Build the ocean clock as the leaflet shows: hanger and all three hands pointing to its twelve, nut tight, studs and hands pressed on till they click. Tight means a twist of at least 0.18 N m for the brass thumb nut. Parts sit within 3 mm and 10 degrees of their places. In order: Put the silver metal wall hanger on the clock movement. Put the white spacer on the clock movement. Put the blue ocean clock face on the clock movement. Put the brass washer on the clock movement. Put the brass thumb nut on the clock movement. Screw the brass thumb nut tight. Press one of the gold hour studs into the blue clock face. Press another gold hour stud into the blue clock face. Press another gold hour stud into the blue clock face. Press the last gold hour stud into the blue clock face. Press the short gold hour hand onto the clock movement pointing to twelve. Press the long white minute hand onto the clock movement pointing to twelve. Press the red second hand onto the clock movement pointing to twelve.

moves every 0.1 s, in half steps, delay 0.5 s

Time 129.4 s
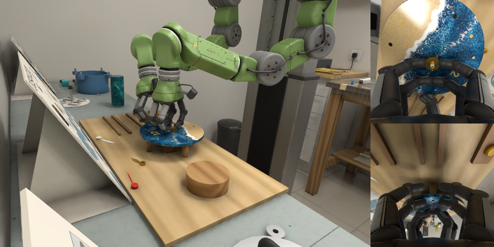C520 R479573443523590464584500554023t518480631i518519630m482520630r482481630e519526519 L489571425500600500435500424020t518518631i518482631m482494627r482505626e561525446

Li497525485
Li497525484
Li497525484
Li497525484
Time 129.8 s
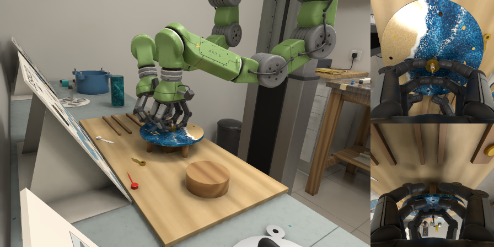C520 R479573443523591464584500554023t518480631i518519630m482520630r482481630e519526519 L490571425500600500422500437019t518517631i518483631m482494627r482505626e562526446

Li497525484
Lt500492496i498514493m500507496r500494496
L496500506t500500501i500501500m500501500r500499500
Lt500501500i500499500m500499500r500501500
Lt500502500i500499500m500498500r500502500
Lt500502499i500499500m500498500r500502500
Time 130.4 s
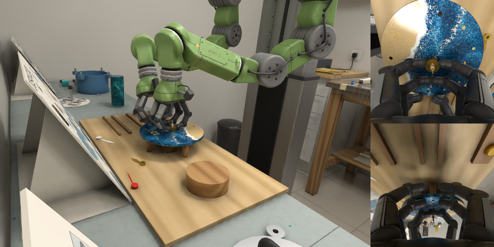C520 R479573443523591464584500554023t518480631i518519630m482519630r482481630e519526519 L490571425500600500422500437019t518517630i518483631m482494627r482505626e562526446

R502502502m500501502r500499502 Lt500502499i500498500m500497500r500502500
Lt500507500i500492500m500488502r500513502
R502498502 Lt500508501i500491500m500486502r500515503
R502496502 Lt500504501i500491500m500488503r500513503
R502492500 Lt500500502i500493500m500493502r500508502
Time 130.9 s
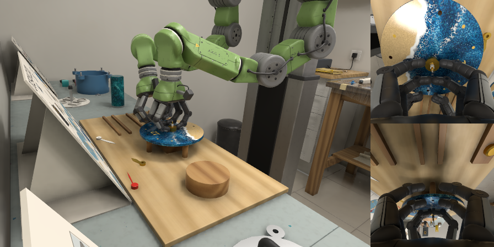C520 R479573443523591464584500554023t518480631i518519630m482519630r482481630e519526519 L490571426500600500422500438024t518520631i518480631m482492627r482507627e562526446

R502488500m500500499r500500499 Lt500503502i500507498m500502499r500498499
R502486500 Lt500496499i500519493m500513494r500487494
R502490502 Lt500498499i500504501m500498501r500502501
Li500497502m500494502
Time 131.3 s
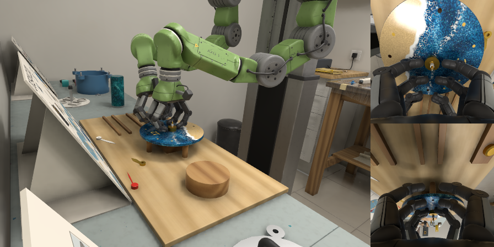C520 R479572443523591464584500554023t518480631i518519630m482520632r482480632e519526519 L489571426500600500422500438036t518526631i518474631m482481629r482519629e562526446

Li500494503
hold
R502498500
R502498500 Lr500502500
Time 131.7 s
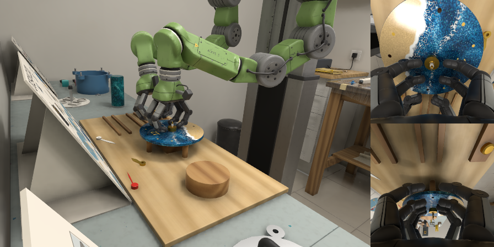C520 R479570443523591464584500554023t518480631i518519630m482520631r482480631e519525519 L489571426500600499422500438029t518525631i518480628m482484627r482516627e562526446

hold
R502498500
hold
hold
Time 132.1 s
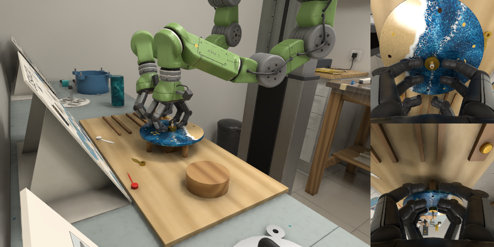C520 R479570443523591465584500554023t518480631i518519630m482520631r482480631e519525519 L489571426500600500422500438033t518524631i518476630m482476630r482525630e562526446

Lr500499500
hold
R502500500 Li500500501
R502506500
R502510500
R502510500
R502510502
R502508502
R500506502
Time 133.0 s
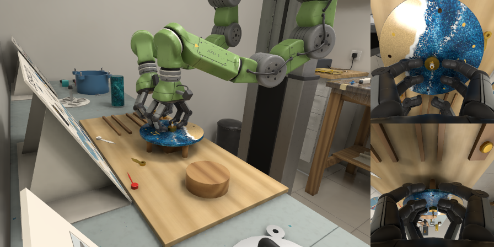C520 R479571443523591465584500554023t518480631i518519630m482520631r482480631e519525518 L489571426500600500422500438033t518524631i518476631m482476630r482524630e562526446

hold
hold
Lt500497500i500503500m500502500r500498500
Rm500499500 Lt500495500i500505500m500505500r500495500
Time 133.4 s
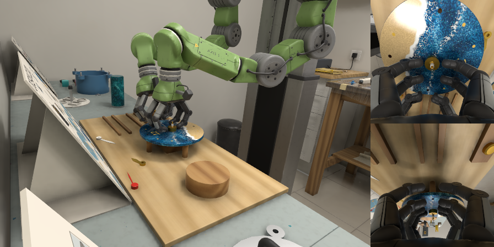C520 R479573443523591464584500554023t518480631i518519630m482520631r482480631e520526519 L489571426500600500422500438033t518524631i518476631m482476630r482524630e562526446

R502504500 Li500505500
Lt500497500i500505500m500505500r500495500
Lt500502500i500500501m500505500r500495500
Li500499500r500495500
Rm500500501 Lm500505501r500495501
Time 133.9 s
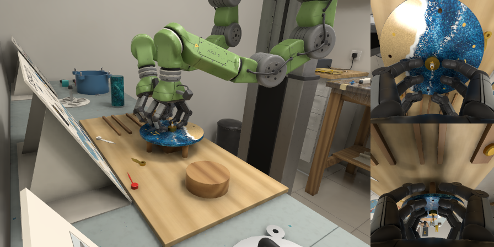C520 R479573443523591464584500554023t518480631i518519630m482520630r482481630e519526519 L489571426500600500422500438030t518523631i518477631m482476630r482523630e562526446

Lt500501500m500505500r500495500
Lm500505500r500495500
Lm500505500r500495500
Lm500505500r500495500
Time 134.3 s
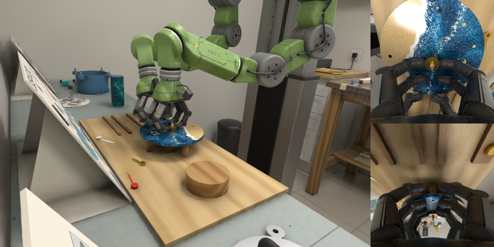C520 R479573443523591464584500554023t518480631i518519630m482519630r482481630e519526519 L489571426500600500422500438026t518522631i518480631m482483630r482516630e562526446

Lm500505500r500495500
Rr500499501 Lm500505500r500495500
Lt500497500i500501500m500501500r500499500
Rm500501501 Lt500491497i500509496m500507495r500493495
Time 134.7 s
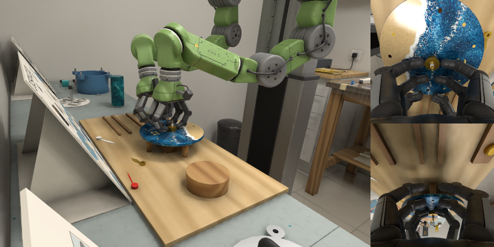C520 R479573443523591464584500554023t518480631i518519630m482519630r482481630e519526519 L489571426500600500422500438028t518522631i518479631m482489630r482511631e562526446

Lt500486494i500518491m500515489r500485489
Rm500501502r500499502 Lt500485492i500522487m500519485r500481485
Li500521488
Lt500484492i500522488m500520486r500480486
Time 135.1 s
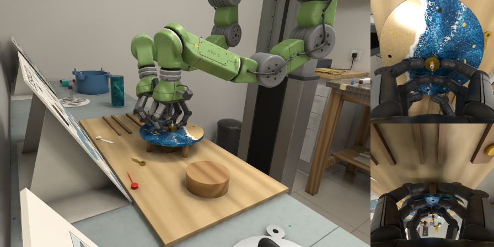C520 R479573443523591464584500554023t518480631i518519630m482519630r482481630e519526519 L489571426500600500422500438028t518522631i518479631m482493631r482507631e562526446

hold
hold
hold
hold
hold
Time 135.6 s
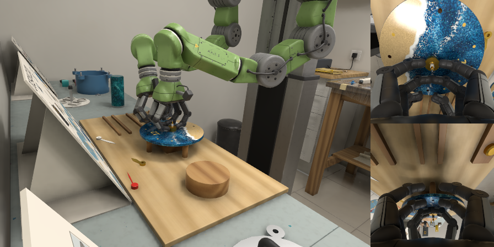C520 R479573443523590464584500554023t518480631i518519630m482519631r482481631e519526519 L489571426500600500422500438020t518518630i518481629m482495629r482505629e562526446

Rm500501501
hold
Rr500498501
hold
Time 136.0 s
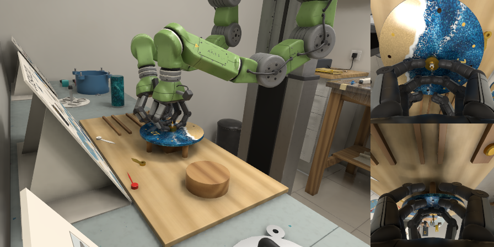C520 R479573443523590464584500554023t518480631i518519630m482519631r482481631e519526519 L489571426500600500422500438020t518517630i518481630m482495629r482505629e562526446

hold
L504498502500514500500
L506498504500528500500
Rm500502501 L506498504500534500500
L506500502500532500500
Re500498498 L504500502500520500500e498510500
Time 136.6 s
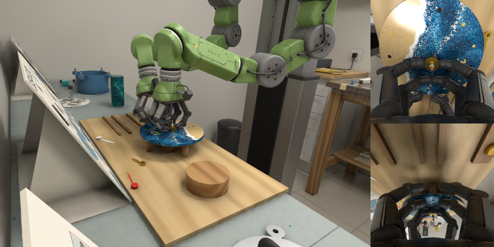C520 R479573443523590464584500554023t518480631i518519630m482519631r482481631e519526519 L489571426500600500421500439020t518517630i518481630m482495629r482505629e562526446

R502504502
hold
hold
hold
